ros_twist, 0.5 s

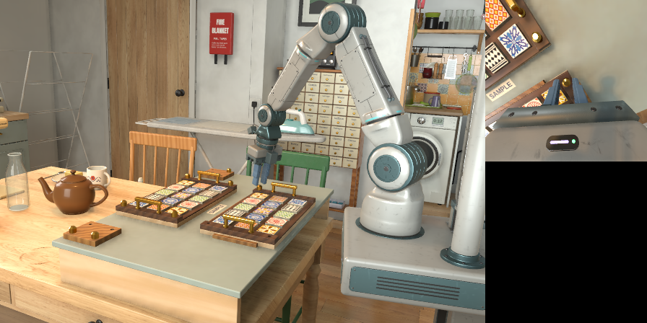R 442 -257 167, 14 -11 -98, -62 -79 0, 25. Base. Camera 201 1093 556, 21 -95 -23, -97 -23 4

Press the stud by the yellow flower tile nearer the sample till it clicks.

twist: {linear: {x: -0.001, y: 0.002, z: 0.002}, angular: {x: 0.06, y: 0.08, z: 0.00}}
gripper: {position: 0.000}
cmd_vel: {linear: {x: 0.000, y: 0.000}, angular: {z: 0.000}}
